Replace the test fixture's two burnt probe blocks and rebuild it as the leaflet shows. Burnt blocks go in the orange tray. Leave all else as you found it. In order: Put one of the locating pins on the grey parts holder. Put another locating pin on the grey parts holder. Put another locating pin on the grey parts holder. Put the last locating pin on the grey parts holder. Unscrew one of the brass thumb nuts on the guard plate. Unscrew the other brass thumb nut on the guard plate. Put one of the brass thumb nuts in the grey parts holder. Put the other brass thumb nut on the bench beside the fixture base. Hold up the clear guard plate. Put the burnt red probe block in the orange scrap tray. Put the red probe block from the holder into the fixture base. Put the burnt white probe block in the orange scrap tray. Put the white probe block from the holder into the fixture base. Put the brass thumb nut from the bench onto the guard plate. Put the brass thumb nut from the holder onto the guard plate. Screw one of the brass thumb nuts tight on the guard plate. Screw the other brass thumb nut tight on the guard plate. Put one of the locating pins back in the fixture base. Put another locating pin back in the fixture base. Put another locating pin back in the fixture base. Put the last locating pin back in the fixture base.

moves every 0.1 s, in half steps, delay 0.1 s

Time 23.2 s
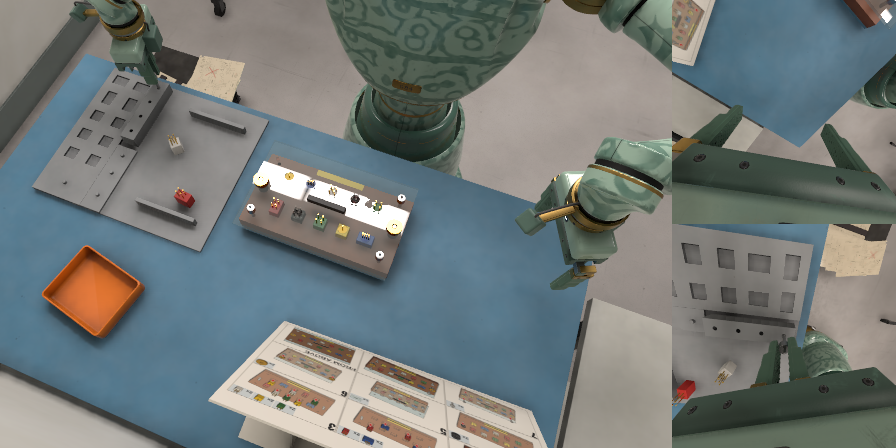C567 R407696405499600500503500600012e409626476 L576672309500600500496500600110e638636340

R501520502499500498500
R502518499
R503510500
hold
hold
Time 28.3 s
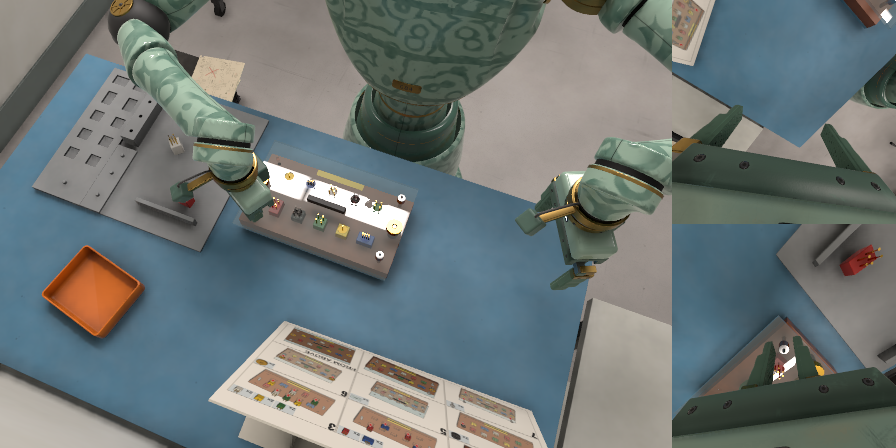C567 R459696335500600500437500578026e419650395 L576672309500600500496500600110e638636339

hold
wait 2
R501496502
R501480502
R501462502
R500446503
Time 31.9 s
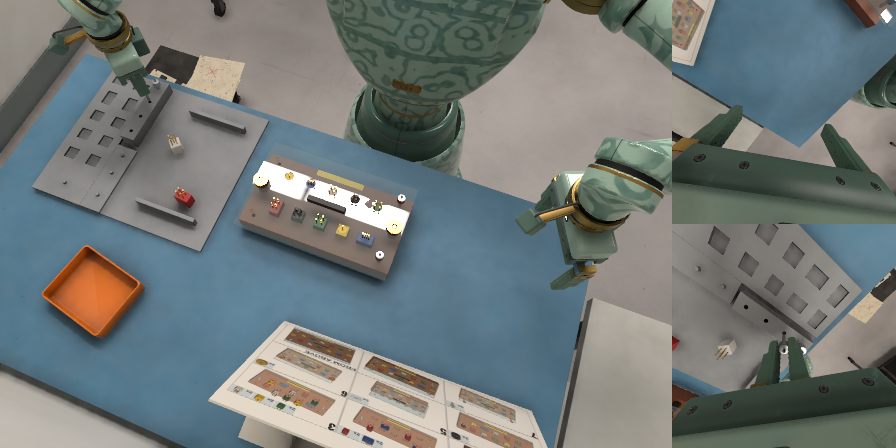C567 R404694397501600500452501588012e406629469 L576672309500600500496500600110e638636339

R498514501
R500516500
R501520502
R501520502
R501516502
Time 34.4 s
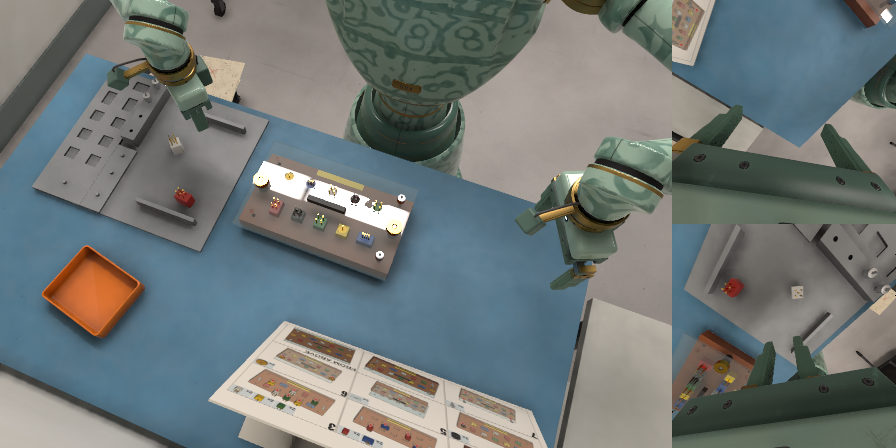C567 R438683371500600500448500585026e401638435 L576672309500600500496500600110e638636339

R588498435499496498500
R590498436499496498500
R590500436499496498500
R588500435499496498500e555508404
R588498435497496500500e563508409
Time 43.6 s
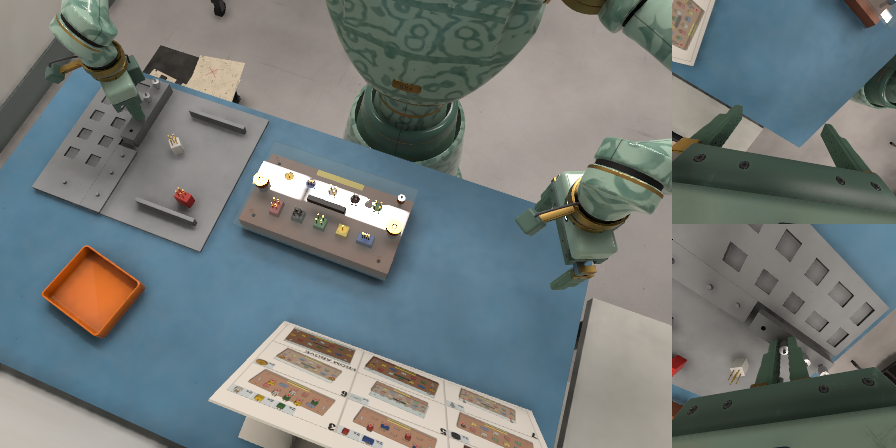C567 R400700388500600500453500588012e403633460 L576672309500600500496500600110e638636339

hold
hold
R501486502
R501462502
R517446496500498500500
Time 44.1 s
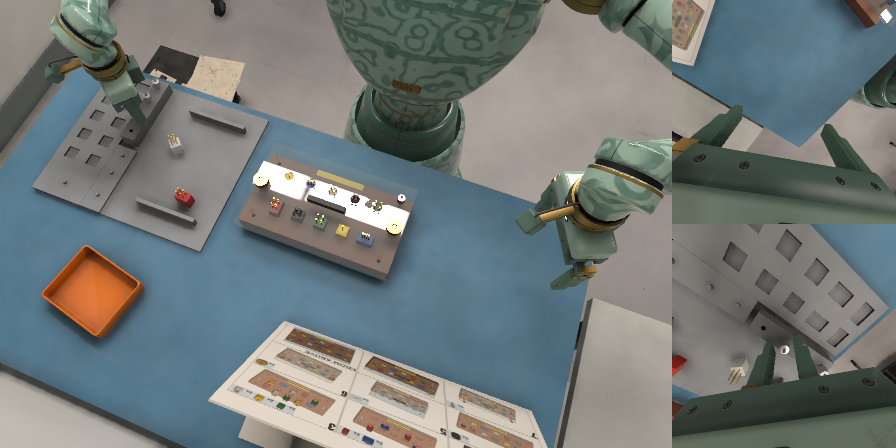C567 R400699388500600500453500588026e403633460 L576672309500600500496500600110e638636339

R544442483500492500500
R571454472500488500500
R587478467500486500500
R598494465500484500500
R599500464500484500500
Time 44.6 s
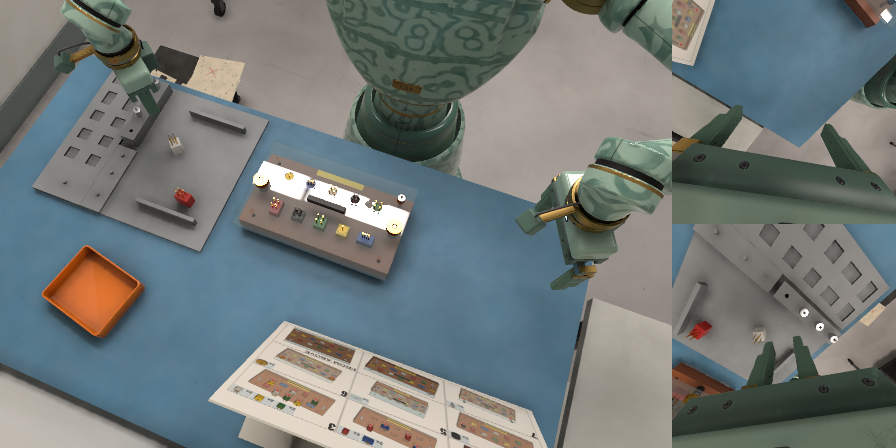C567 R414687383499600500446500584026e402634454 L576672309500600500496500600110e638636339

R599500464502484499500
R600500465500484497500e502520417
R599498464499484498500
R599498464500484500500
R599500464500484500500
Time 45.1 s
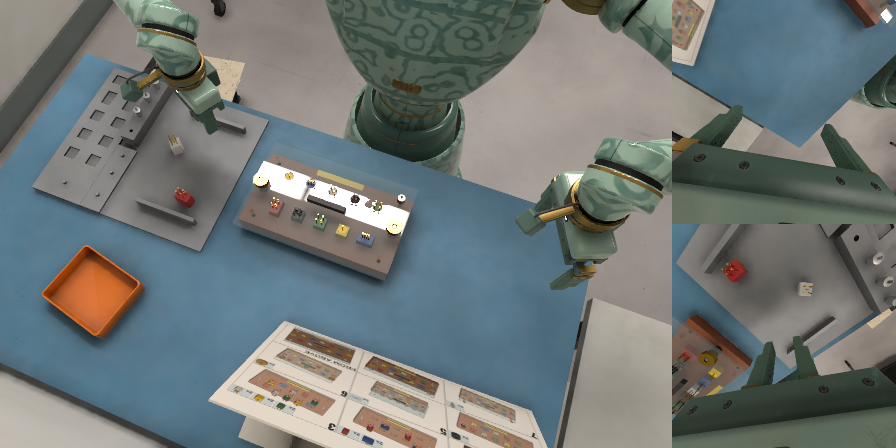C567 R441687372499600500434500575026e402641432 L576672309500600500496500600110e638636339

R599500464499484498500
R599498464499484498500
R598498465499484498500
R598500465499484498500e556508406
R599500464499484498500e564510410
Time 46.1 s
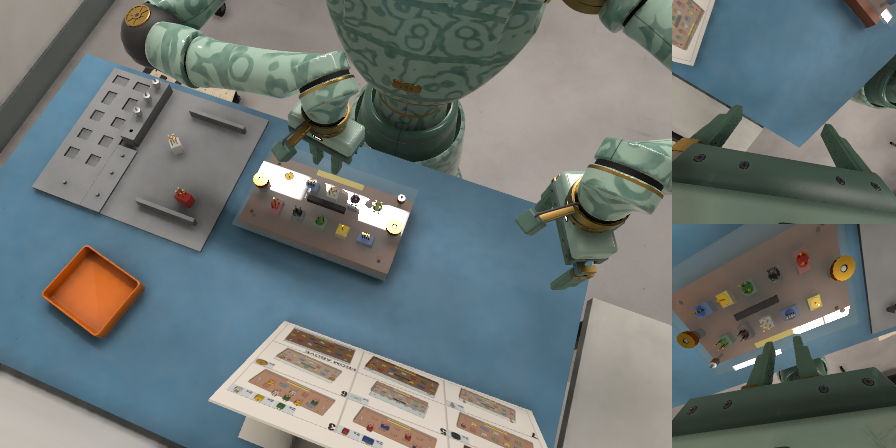C567 R495687351499600500414499551026e430644381 L576672309500600500496500600110e638636339

R599498464499484498500e590504451
R592502467499486498500e585506461
R578504469499488498500e576510473
R557510477499490498500
R531518488
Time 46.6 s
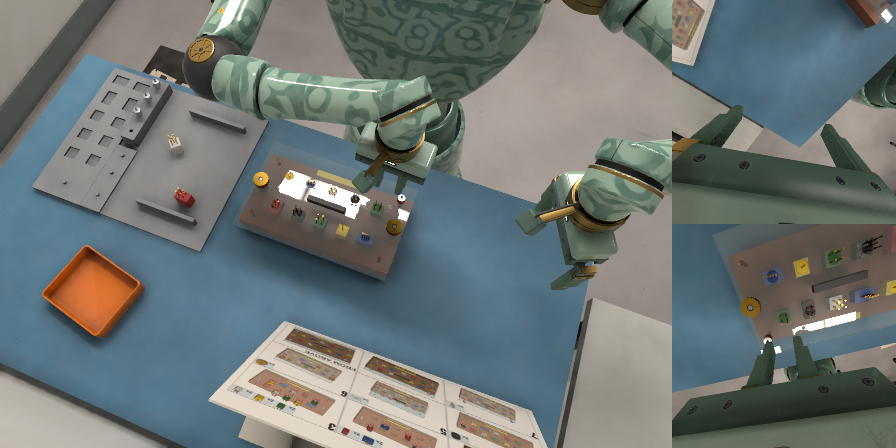C567 R520688341498600500408499539026e455645368 L576672309500600500496500600110e638636339

R509518496
R500510500499500498500
hold
hold
hold
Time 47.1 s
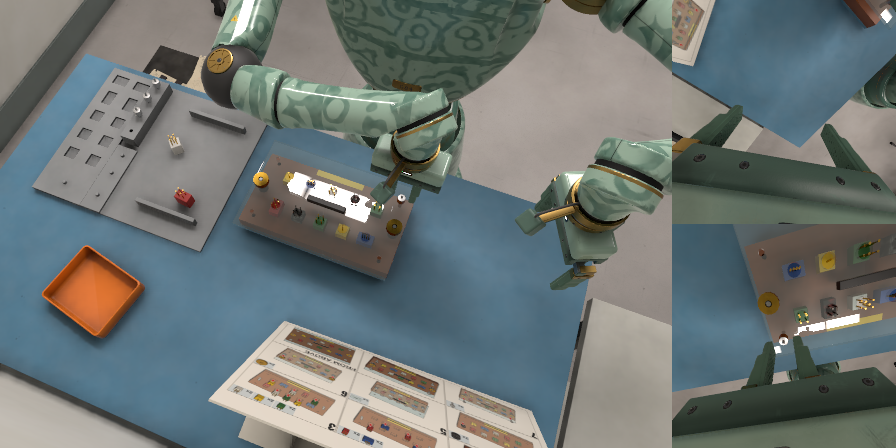C567 R524691340499600500407499537026e459648367 L576672309500600500496500600110e638636340

hold
R500512500
R500526500
R501526502
R501520502
hold
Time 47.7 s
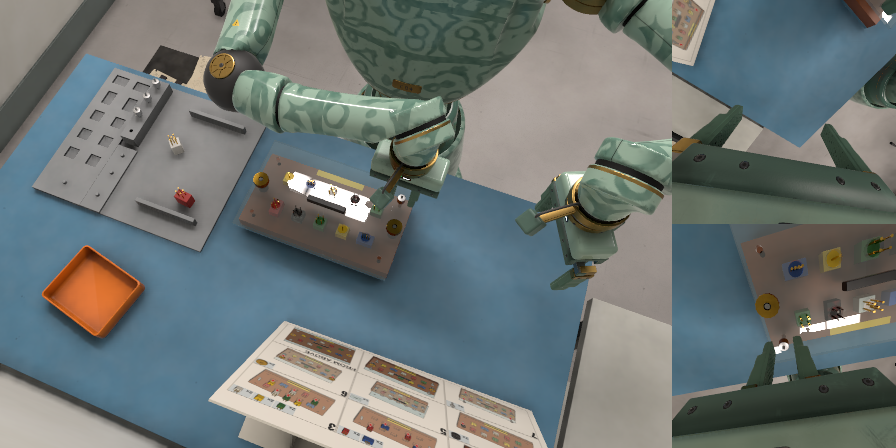C567 R524695340499600500407499537026e459651368 L576672309500600500496500600110e638636340

R498502501
hold
hold
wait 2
R501498502500500500474
hold
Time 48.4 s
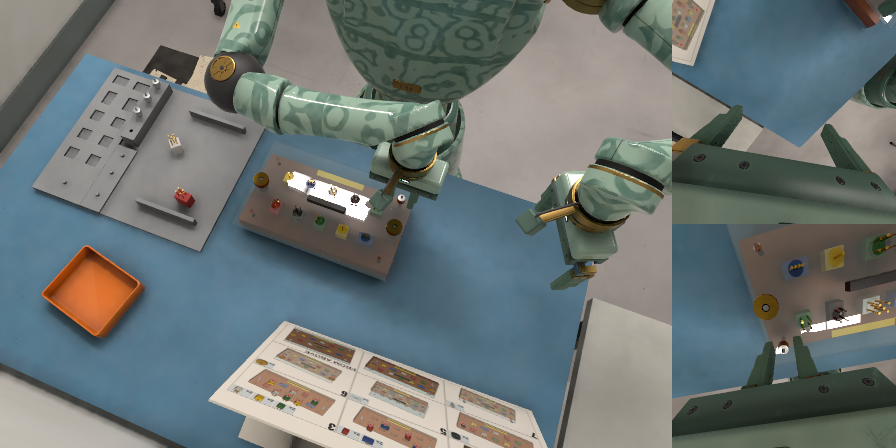C567 R524696340499600500407499537026e459652368 L576672309500600500496500600110e638636340

hold
hold
R500490500
R500472500e499486496
R498452501
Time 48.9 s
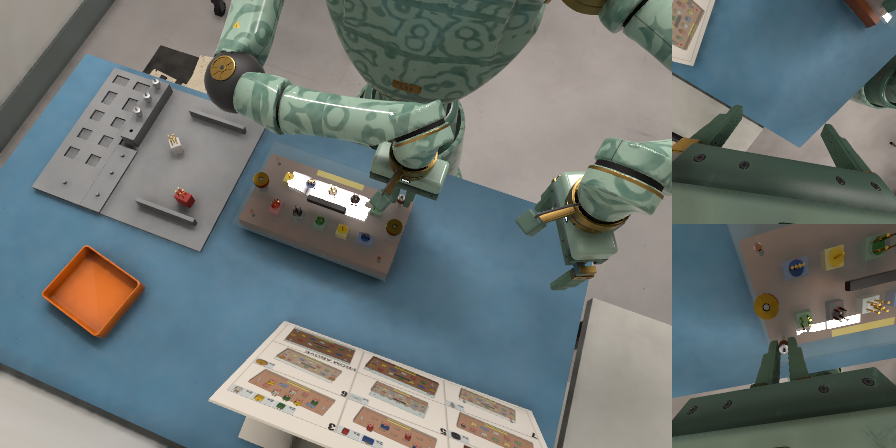C567 R524696340499600500407499537012e459652368 L576672309500600500496500600110e638636340

R497442502
R479444508498502501500
R446454517500508500500
R420468525502514499500e421474527
R402486531503516500500e412492538
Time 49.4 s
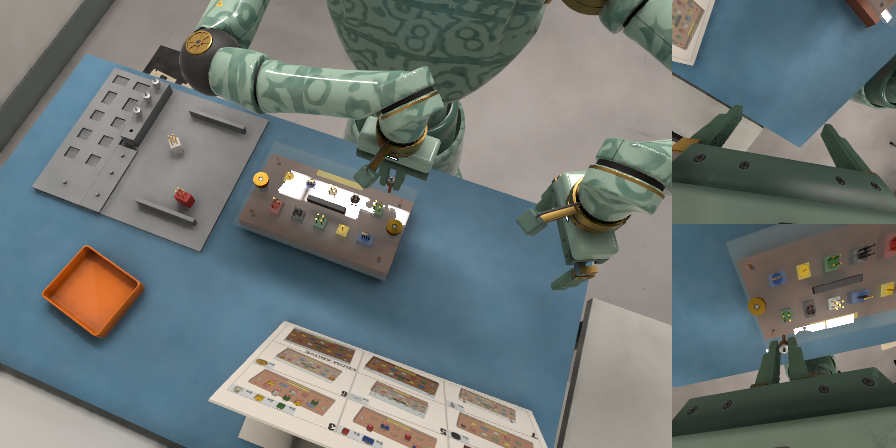C567 R516682342500600499409500541012e452641368 L576672309500600500496500600110e638636339

R396496533501516502500e407498549
R396500533501516502500e407498556
R395500535503516500500e413498564
R395502535503516500500e418500571
R396502533501518502500e423500577
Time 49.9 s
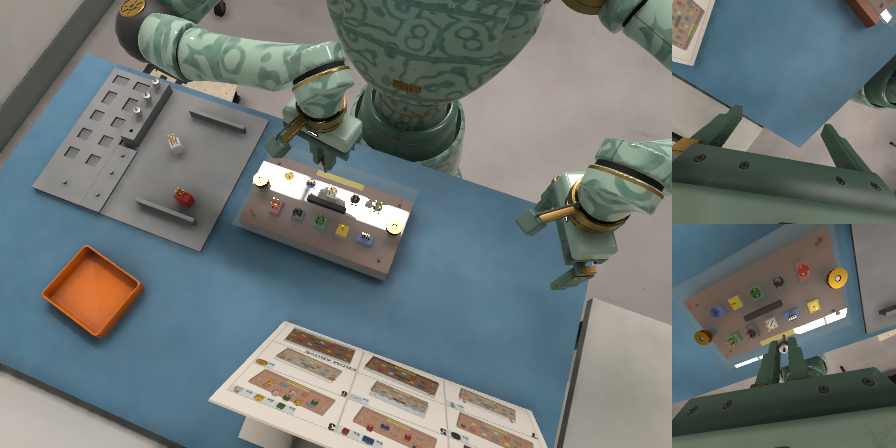C567 R489681351500600499416500554012e428640383 L576672309500600500496500600110e638636340

R396502533501518502500e430500584
R396500533501516502500e436498590
R394500534501516502500e443500592
R394502534501516502500
R394502534503518500500
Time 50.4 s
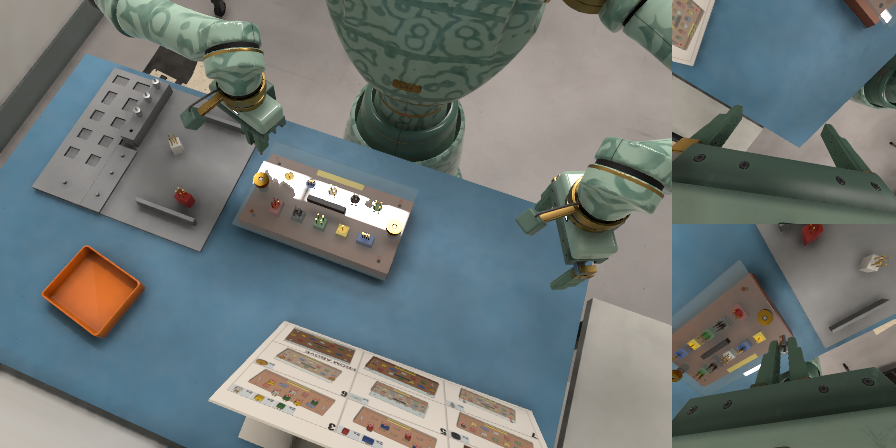C567 R460681360500600499425501566012e409640406 L576672310500600500496500600110e638636340

R395500535503518500500
R397500534501516502500
R396500533501516502500
R394500531500516500500
R396500533500516500500
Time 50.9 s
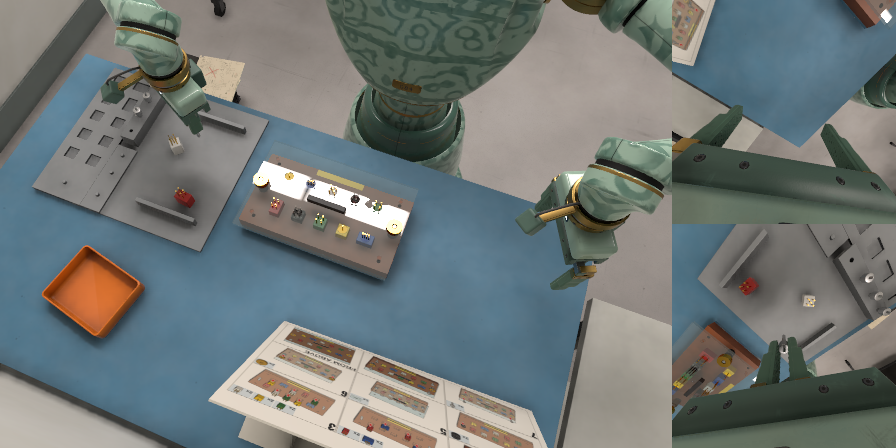C567 R432681369500600500437500577012e401638432 L576672309500600500496500600110e638636340

R398500533500516503500
R398502533500516503500
R397504532501516502500
R411518527501514502500
R438540520500510503500
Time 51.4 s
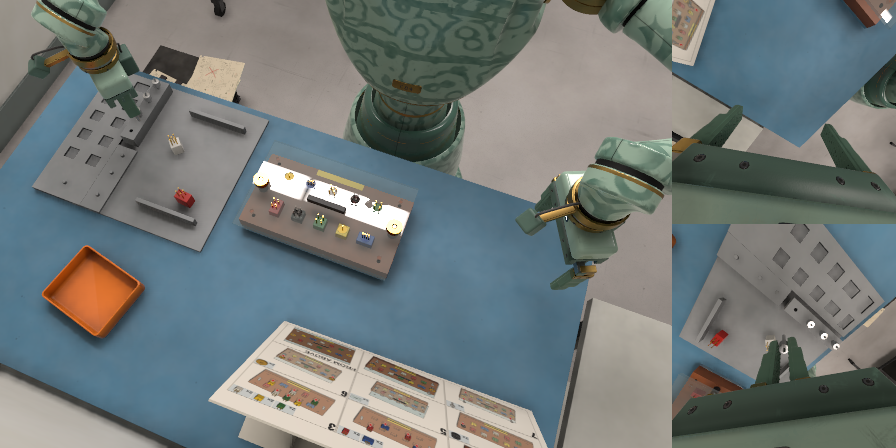C567 R404682378500600500449500586012e401635449 L576672310500600500496500600110e638636340

R465550513498506501500
R486542505
R498526501
hold
R501502502
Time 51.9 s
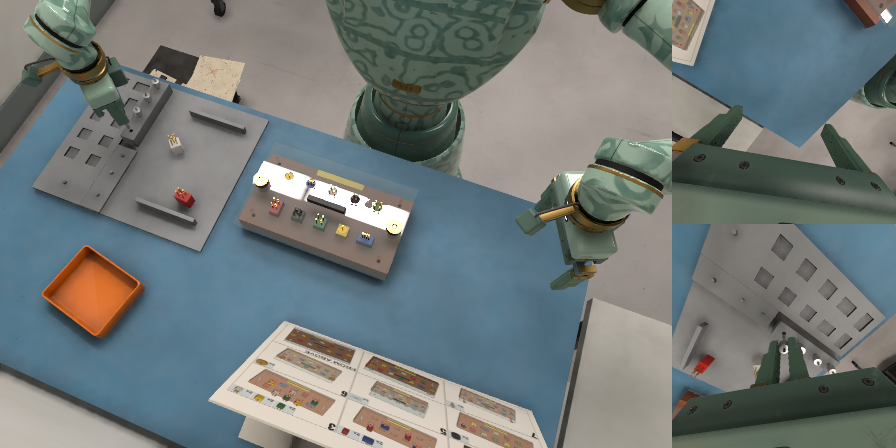C567 R397692380500600500452500588012e401635453 L576672309500600500496500600110e638636339

hold
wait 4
R500504500
R500510500
R500512500
R500512500
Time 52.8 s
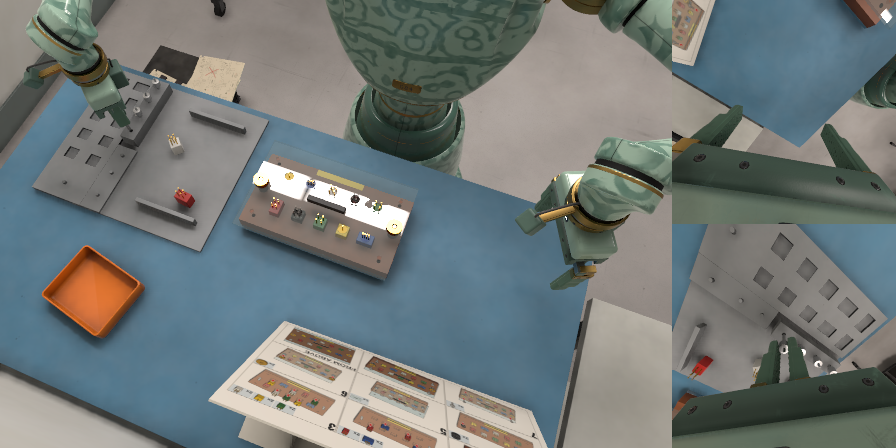C567 R397694380500600500452500588012e401636453 L576672309500600500496500600110e638636339

R501516502
R501520502
R501520502
R500516500
R500508500
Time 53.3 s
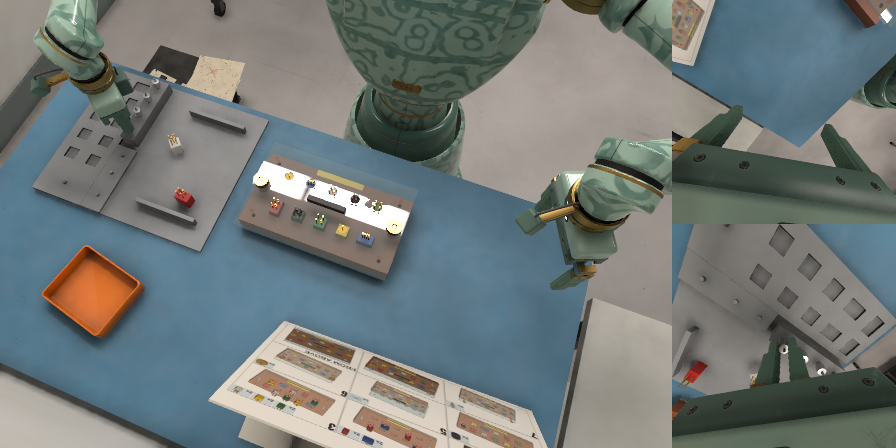C567 R397699380500600500452500588012e401636452 L576672309500600500496500600110e638636339

hold
R501500502
hold
R501500502500500500528 L500498500500500500460
L500498500500500500460
L501500502500500500460
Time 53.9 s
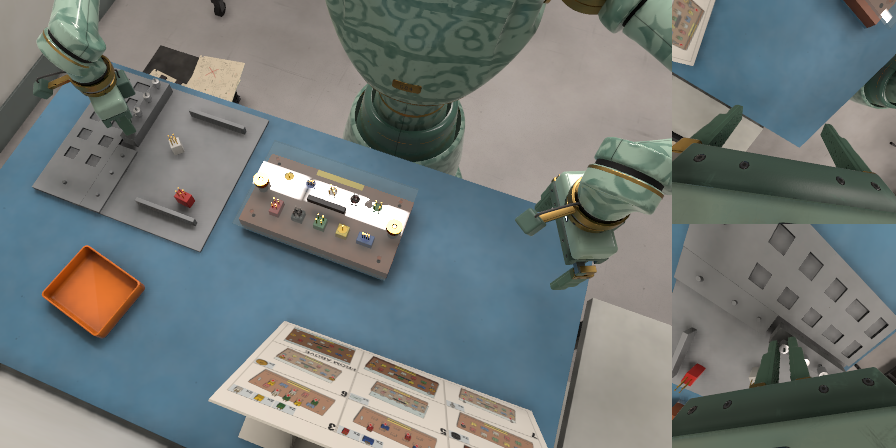C567 R397700380500600499452500588027e401637452 L576672309500600500496500600110e638636339

L501500502500500500460
R500498500
hold
R500496500 L498498501500504500500
R500476500 L489498505500522500500
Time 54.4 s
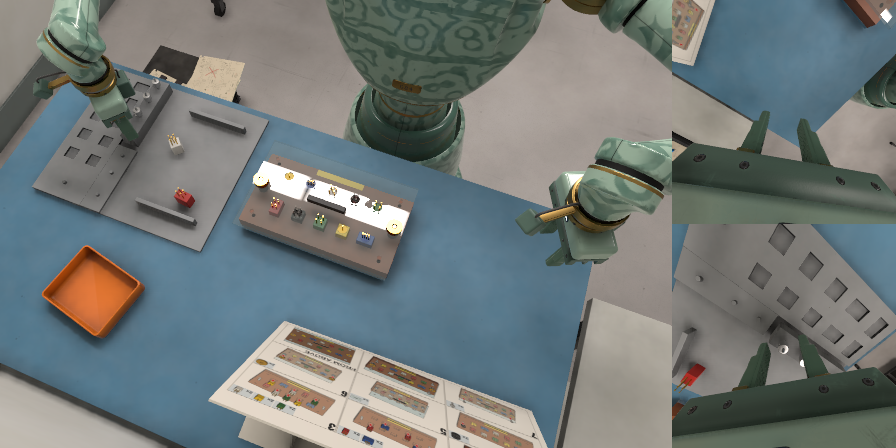C567 R397700380500600499452500588040e401637452 L576672309500600500496500600039e638636339

R504454499500502500500 L475500510500546500500
R526440489500506500500 L462500512500570500500
R551440478502508499500 L453500514500588500500
R573462465503510500500 L450500516500596500500
R589486459500514500500 L450500516501598502500e462502481
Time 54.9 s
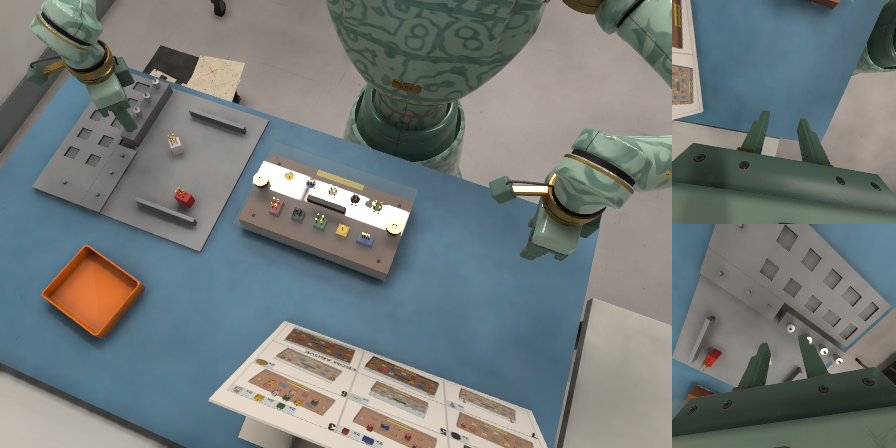C567 R403688378500600500455500589040e401636450 L568672312501600500546499589039e632639336

R595498457500516500500 L450500516501596502500e466492483
R596500459500516500500 L450498516498596501500e460496482
R595500457500514500500 L450498516498598501500e458500483
R595500457500514497500 L450498516501598502500e457498484
R595498457499516498500 L450498516501596502500e455496485
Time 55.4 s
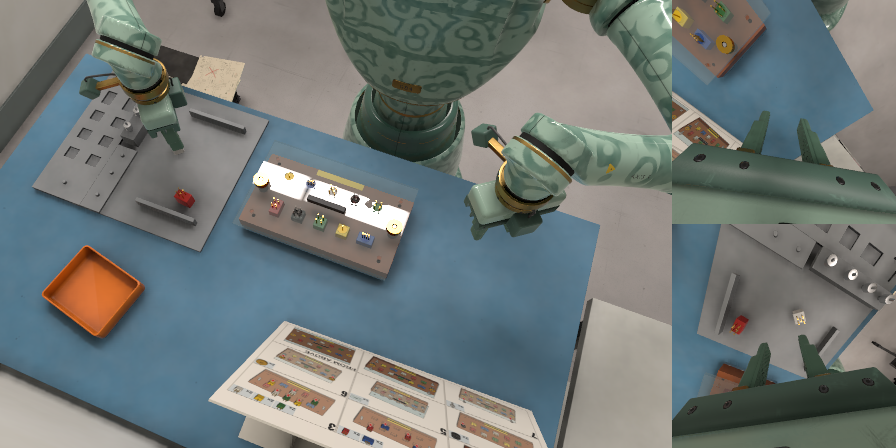C567 R427687366499600500468499595040e401640432 L554672316501600500599499516039e620639331

R594498460499516498500 L448500517500596500500e454500486
R594498460500514500500 L448500517498598501500e455502488
R591500459500514500500 L450500516500598503500e456500490
R582502464499514498500 L452498515500596500500e454498491
R567504470499512498500e530490442 L451498518500596500500e451500493
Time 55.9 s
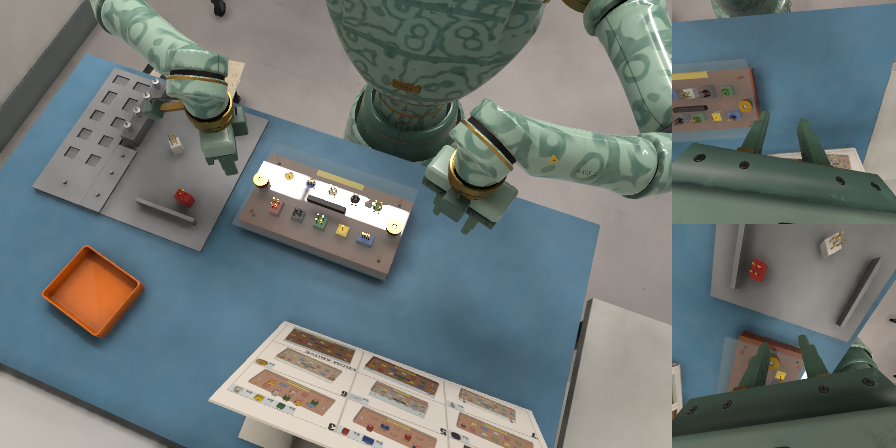C567 R455687352499600501483499599040e410641405 L538672321501600500566499424039e605638327

R540512484e518494467 L450498519500596500500e452502495
R517518493 L450502516500596500500e453504496
R504514499 L450512516501594502500e453520499
L454526515500588503500e455536503
L467546512498566501500e470548506
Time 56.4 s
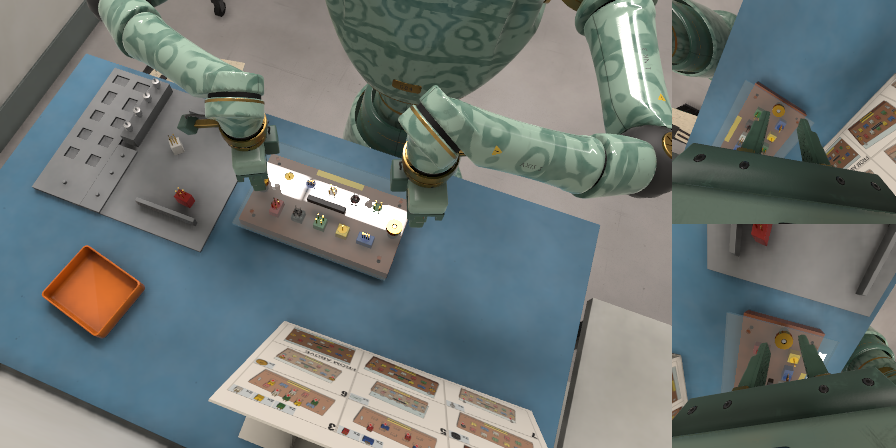C567 R463690349499600501487499599040e413641400 L526673325501600500489500401039e594639326

L480560507498540501500e481556511
L491552504500518500500
L498536504
L501518502
hold
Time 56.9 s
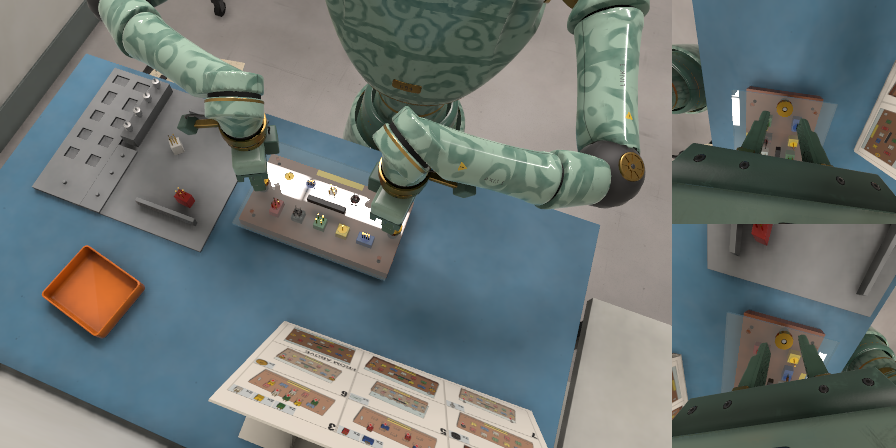C567 R463690349500600500487500599040e413641401 L521687326501600499456500410039e589652329

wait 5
L501498502
hold
hold
R501500502500496500497 L502506499501508502500
R503504500500490500500 L503514498501516502500
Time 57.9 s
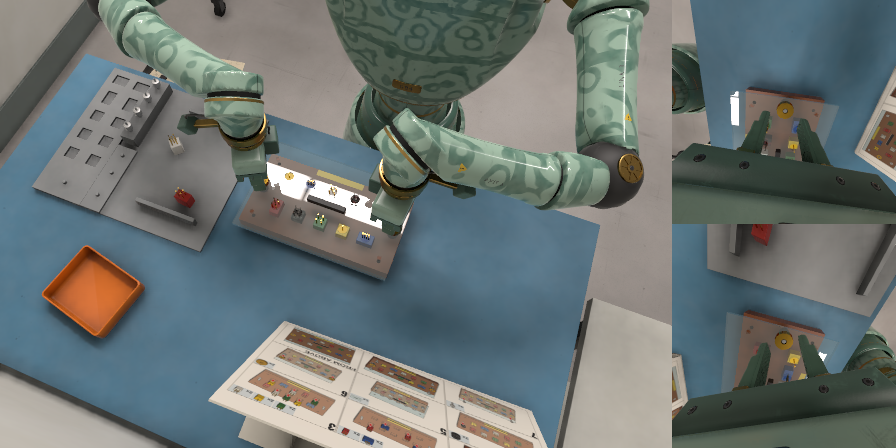C567 R463690349500600500486500599037e413641401 L521687326501600499454500411039e589653329

R503512500500490500500 L504522499500518500500
R501518502500492500500 L504526499500516500500
R501520502 L502528499500510500500
R501516502 L500526500500504500500
R501510502 L501516502
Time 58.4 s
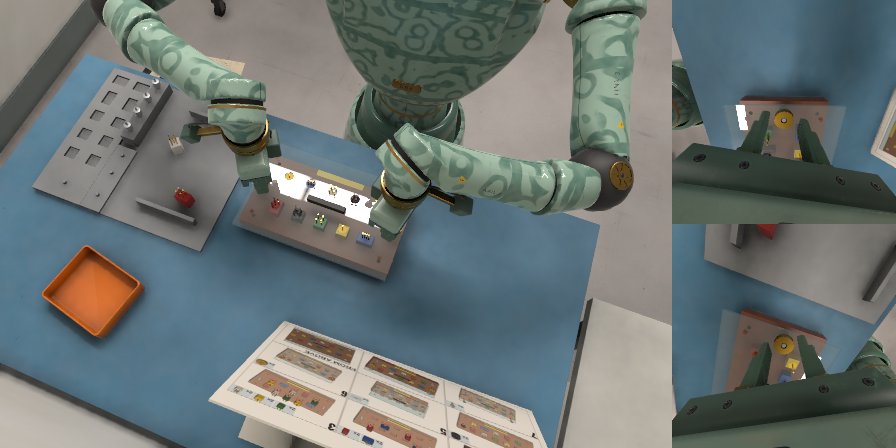C567 R463695349500600500480500598037e413645401 L522694326501600500444500417039e590660331

hold
hold
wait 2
R500500500500500500463 L500498500500500500460
hold
hold
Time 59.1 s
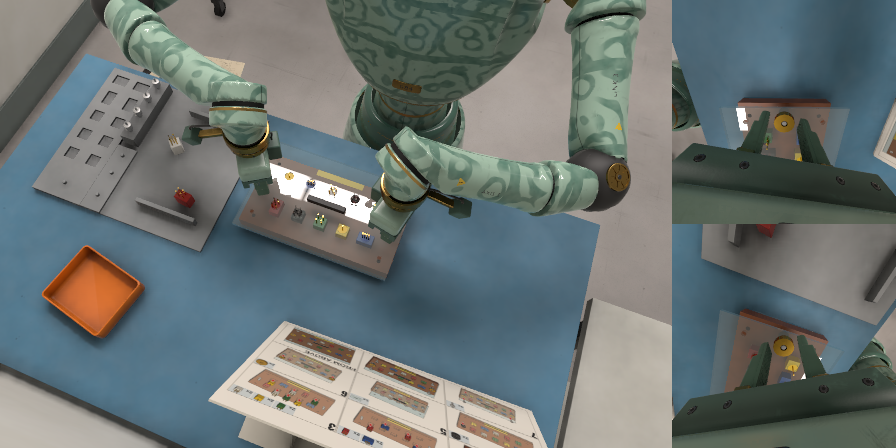C567 R463695349500600500480499598025e413645401 L522695326501600500444500417025e590661331

hold
R501498502500492500500 L501500502500492500500
R500498500500454500500 L501500502500454500500
R500498500500412500500 L501500502500412500500e507480493
R500498500500394500500 L500500500500394500500
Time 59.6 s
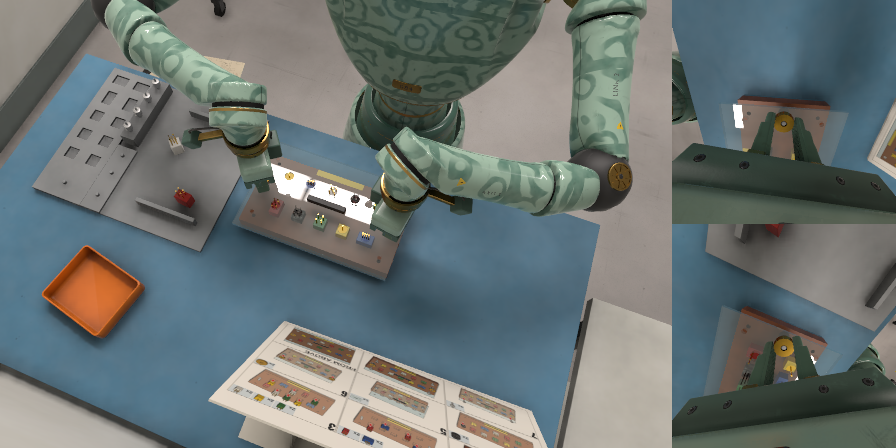C567 R463695349500600500457499590025e413647401 L522695326500600500466500406025e591658330

R500498500500390500500e506528501 L500500500500390500500
R500498500500390500500 L500500500500390500500
R500498500500390500500 L501500502498390501500
R500498500502390499500e508530501 L500500500500390500500
R500498500502392499500 L500500500500392500500
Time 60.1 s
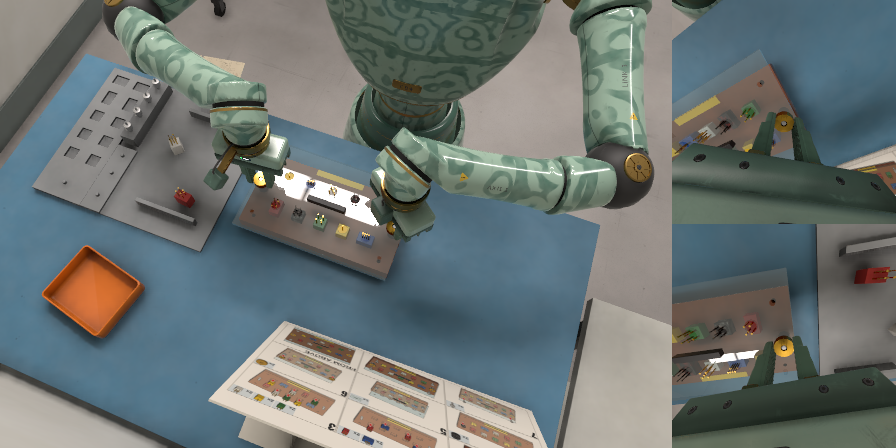C567 R463695349499600500402499519025e415652401 L522695326500600500556500417024e593651328

R500498500499390498500 L502500499500390500500
R500498500499390498500e511532505 L502500499500390500500e502474496
R498500501500390500500 L502500499500390500500
R500500500500390500500 L502502499500390500500
R500500500500392500500e503506500 L502502499500390500500
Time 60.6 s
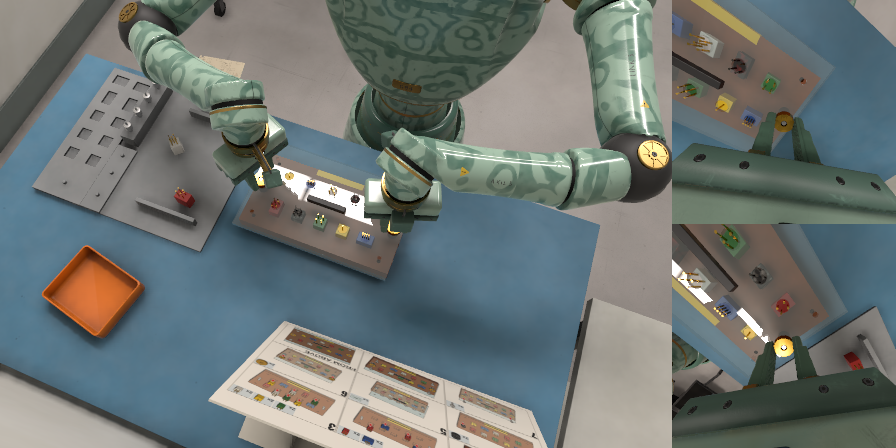C567 R463695349500600500435500424024e418661402 L522695326500600500600500507024e594642327

R500500500500390500500e500498500 L502502499500390500500
R501500502500390500500e498500501 L502502499500392500500
R501500502500390500500e498500501 L502502499500390500500
R501500502500390500500e498500501 L503502500502390499500
R501500502500390500500e500502500 L503502500502390499500
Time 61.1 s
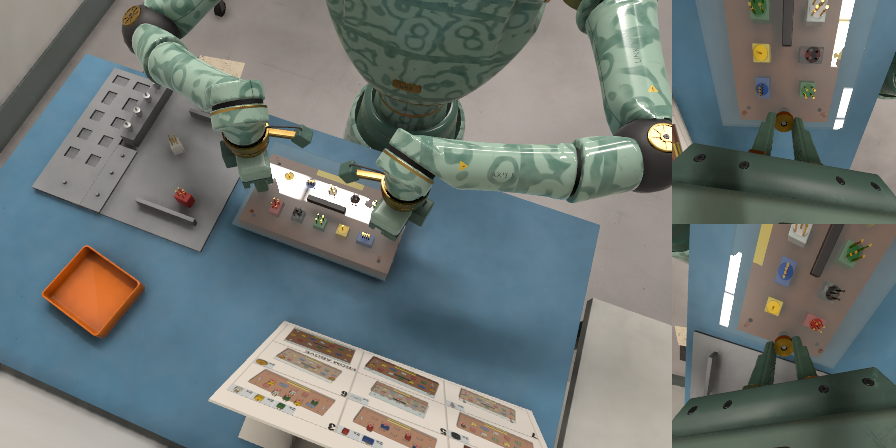C567 R463695349500600500533500405024e418662402 L521695326500600499544501590024e593634326

R500500503500390500500e500502500 L503502500500390500500
R500500503502390499500e498500501 L503502500500390500500
R500500503502390499500e498500501 L504502499502390499500
R500500503502390499500e501502502 L504502499502390499500
R500500503500390500500e498498501 L504502499500392500500
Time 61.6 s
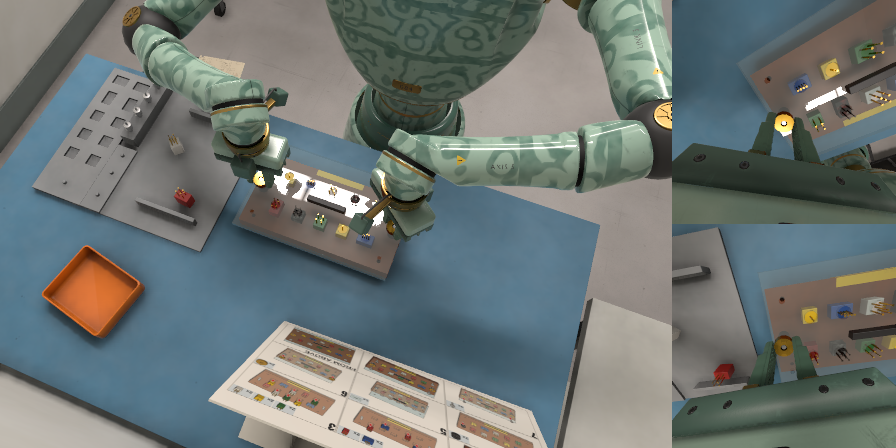C567 R463695349500600500598500481024e418662401 L521695326499600500444500583024e592625326

R500500503500390500500e497496502 L504502499499392498500
R500500503502390499500e498496501 L504502499499390498500
R500500503502398499500e500500500 L504502499500398500500
R500500503502436499500 L504502499500436500500
L504504499500478497500
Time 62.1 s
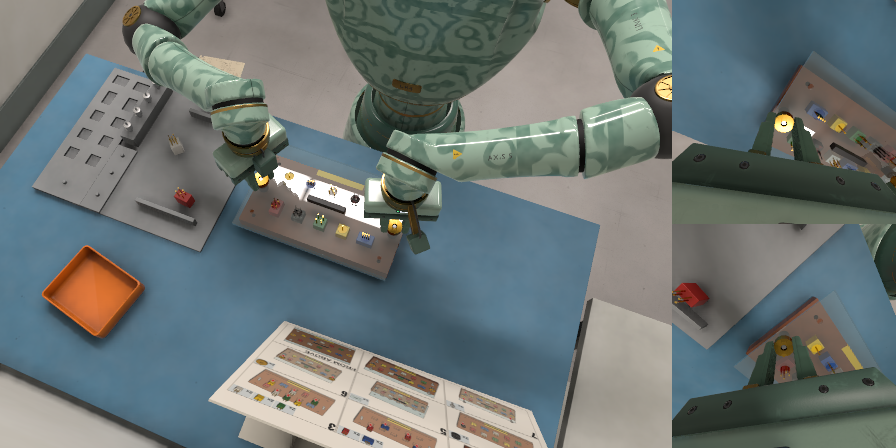C567 R463695349500600500563500578024e418662402 L521695326499600500400499490024e589615328

hold
hold
R498500501501500502514 L504504499499502498515
R498500501501500502511 L504504499499502498511
hold
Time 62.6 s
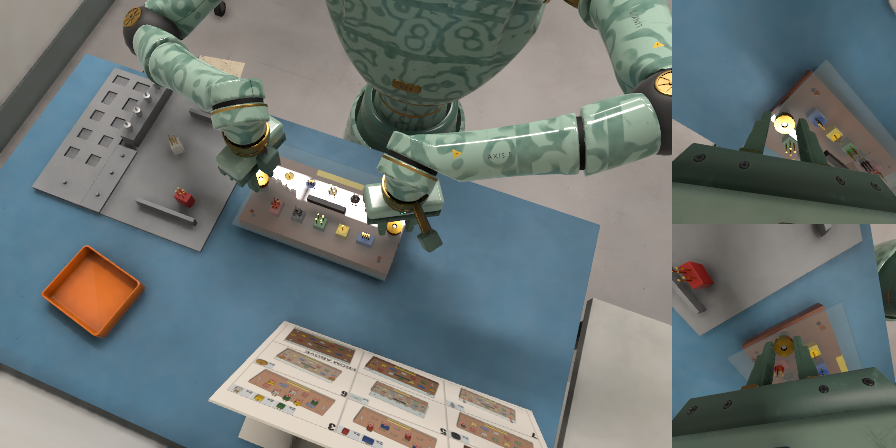C567 R463695349499600500559501581036e419662401 L522695326500600499401500486037e589615328

R501500502502502499500
R501500502502510499500 L498498501500508500500
R501500502500548500500 L498498501500546500500
R501498502498588501500 L501498502500588500500
R501498502498606501500 L501500502500608500500
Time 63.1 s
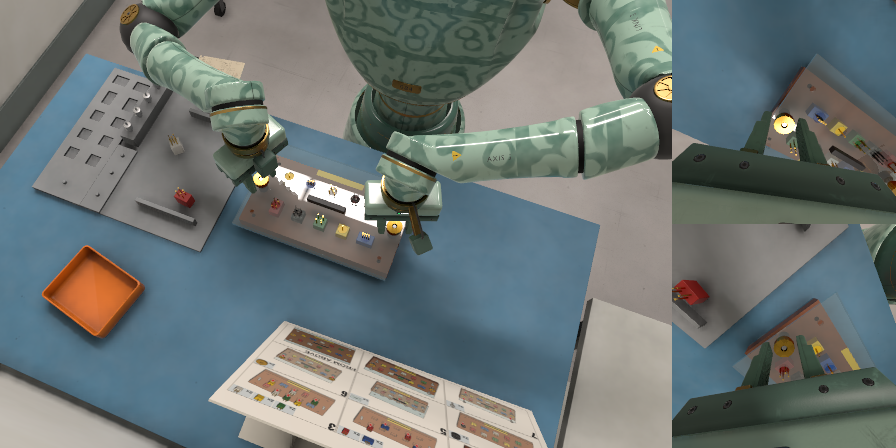C567 R463695349500600501578500563035e418661401 L522695326500600499401500510035e590616328

R501498502500610500500 L501500502500610500500
R500500500500610500500 L500500500500610500500
R498500501500610500500 L498498501499610498500
R501498502500610500500e493480500 L500498503499610498500
R501498502500608500500 L500500503500610500500
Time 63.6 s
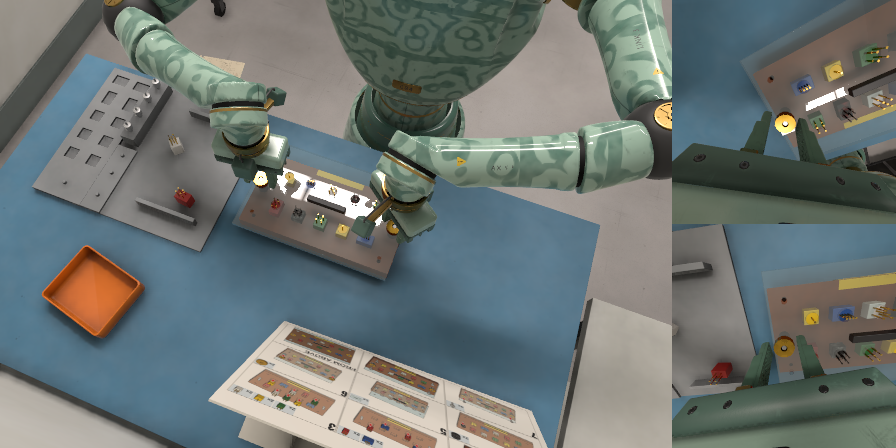C567 R463695349499600500594501465035e414652401 L522695326500600499459501591035e592626326

R500500500500608500500 L501500502500610500500
R500498500500610500500 L500500500500610500500
R501498502500610500500 L500500500499610498500
R501498502500610500500 L500500500499608498500
R500498500500610500500 L500498503500608500500
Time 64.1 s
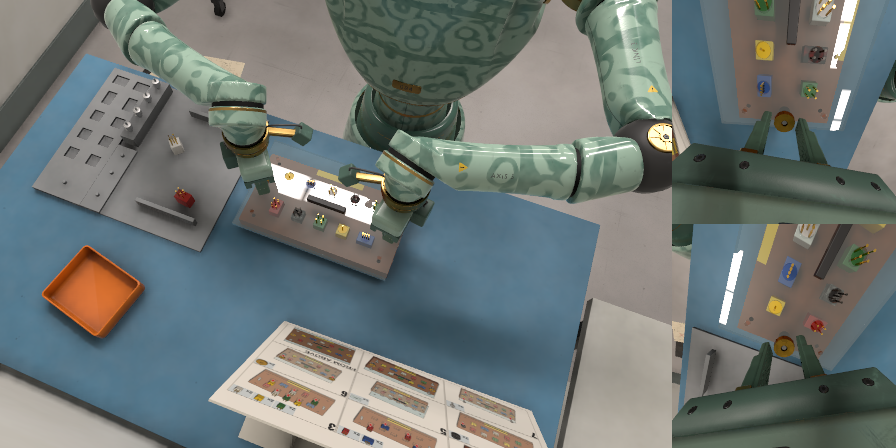C567 R463695349500600500517500401035e413645401 L522695326500600500559500581035e593634326

R500500500500610500500 L500498503500610500500
R501500502500610500500 L501500502500610500500
R501498502500608500500 L500500500500610500500
R500498500500610500500 L500500500500610500500
R500498500500610500500e500484497 L501500502500610500500e497538507
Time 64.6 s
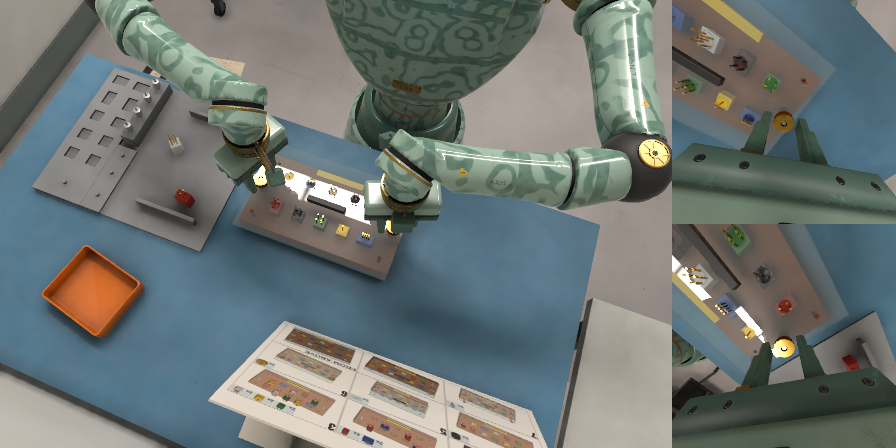C567 R463695349500600500417500445035e412637400 L522695326500600500598500479035e593644327

R501498502500610500500 L501500502498608501500
R501500502502610499500 L501500502498610501500
R501498502502608499500 L498498501500610500500
R501498502500608500500 L498498501500610500500
R501500502500610500500 L500500503500608500500e493536510
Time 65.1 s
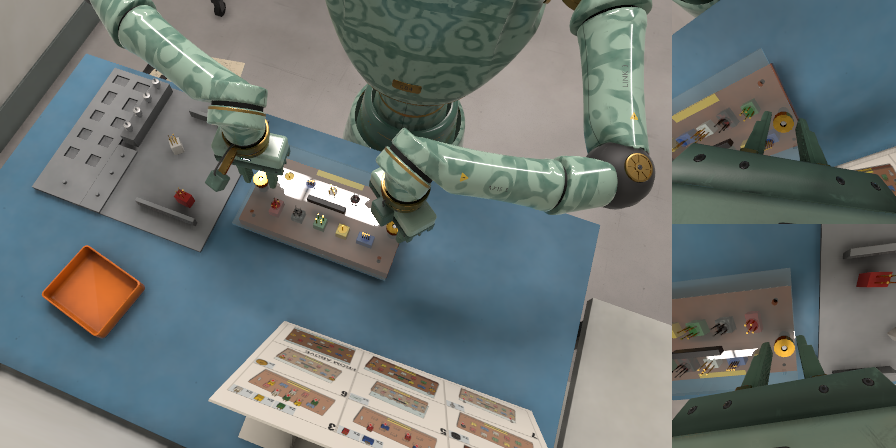C567 R463695349500600501406500535035e412633400 L522695326500600500541500409035e593651328

R501500502500602500500 L501500502500600500500
R498498501500562500500 L500500500500562500500
R500498500500522500500 L500500500498522501500
hold
L501498502
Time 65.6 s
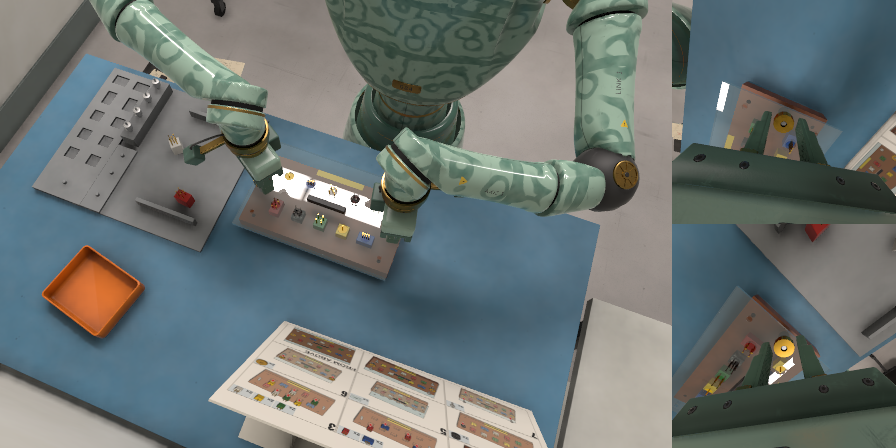C567 R463695349500600500443500582035e413628400 L522695326500600500482500402035e591658330

R501498502500498500465 L501498502499500498465
hold
hold
hold
R500500500500492500500 L500500500500492500500
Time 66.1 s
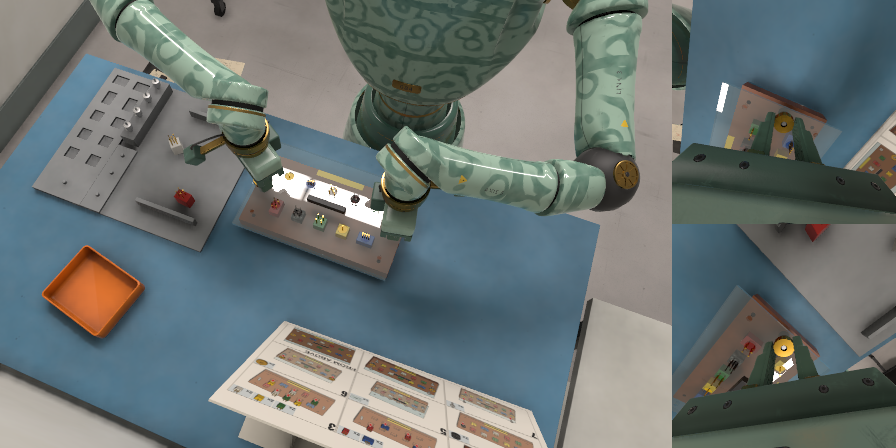C567 R463695349500600500442500582025e413628400 L522695326500600499482499402026e591658330

R500500500500454500500 L500500500500452500500
R500500500500412500500 L500500500501412502500
R500500500500394500500 L500500500501394502500
R500500500500392500500 L500500500500390500500e504472492
R500500500500390500500 L500500500502390499500
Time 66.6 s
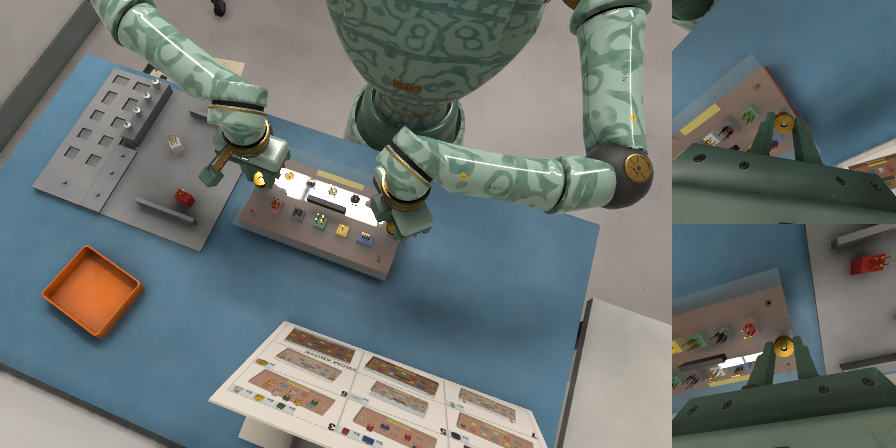C567 R463695349500600500404499529025e413632400 L522695326500600499546499411026e593652328

R500500500500390500500 L500500500500390500500
R500500500499390498500 L500500500500390500500
R500500500499390498500 L502500499500390500500
R500500500502390499500 L502500499500390500500
R501500502502390499500 L502500499500390500500
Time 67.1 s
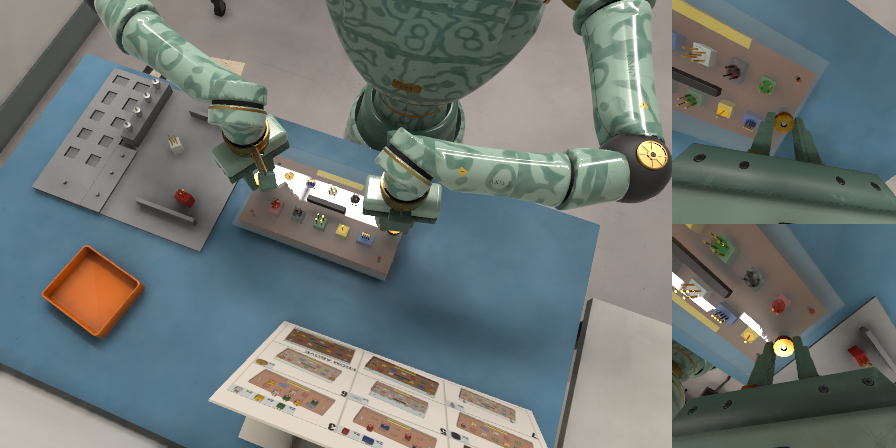C567 R463695349500600500427500432025e412638401 L522695326500600500600500496026e593644327

R501500502500390500500e502530503 L502500499500390500500e502476499
R501500502500392500500 L502500499500390500500
R501500502500392500500 L502502499500392500500
R501500502502390499500 L503502498500392500500
R501500502502390499500 L503502498500390500500
